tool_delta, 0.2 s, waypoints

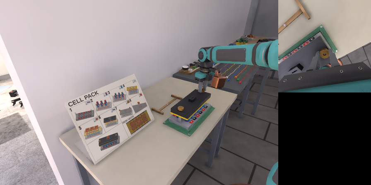R 374 477 913, 0 100 1, 89 0 45, 27. Base. Camera 605, -2 46 89, 100 5 0

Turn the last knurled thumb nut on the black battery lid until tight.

R501500498500500500511 B500500500
